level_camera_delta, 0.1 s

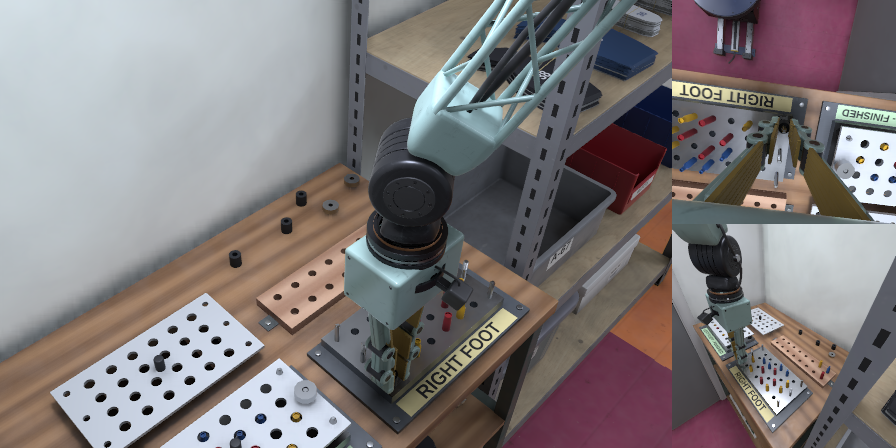R 86 780 562, 0 100 0, -71 0 -70, 18. Base. Camera 1688, 1 68 74, 100 -1 0

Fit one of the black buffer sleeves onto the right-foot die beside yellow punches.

R500500500500500500511 B500500500
